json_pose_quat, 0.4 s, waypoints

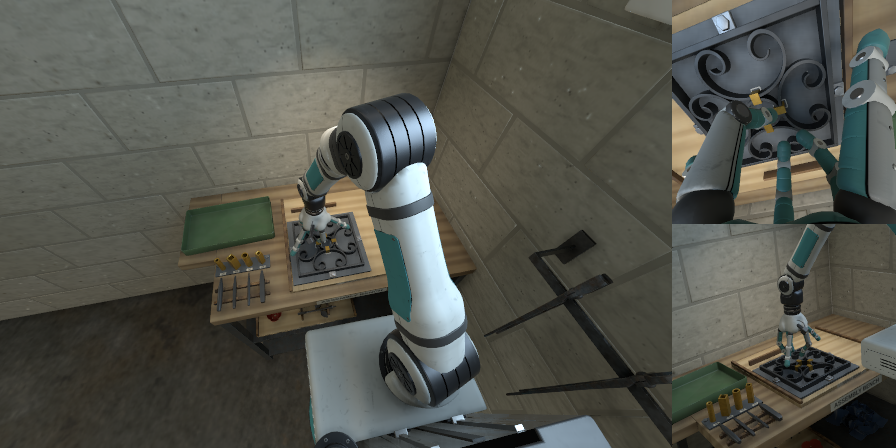R 534 151 107, 5 2 -100, 94 34 5, 34, tips 0 -27 146, 107 -35 134, 14 20 147, -14 20 146, -110 -36 131. Base. Camera 16 175 854, 59 -11 -80, -18 -98 0
{"arm": {"position": [0.534, 0.151, 0.107], "rotation": [0.014, 0.572, 0.820, 0.021], "gripper": 0.034, "thumb": [0.000, -0.027, 0.146], "index": [0.107, -0.035, 0.134], "middle": [0.014, 0.020, 0.147], "ring": [-0.014, 0.020, 0.146], "little": [-0.110, -0.036, 0.131]}, "base": [0.000, 0.000, 0.000]}

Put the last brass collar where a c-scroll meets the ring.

{"arm": {"position": [0.536, 0.160, 0.153], "rotation": [0.099, 0.557, 0.814, 0.132], "gripper": 0.054, "thumb": [0.000, -0.035, 0.146], "index": [0.109, -0.036, 0.132], "middle": [0.020, 0.028, 0.147], "ring": [-0.020, 0.028, 0.147], "little": [-0.113, -0.036, 0.129]}}
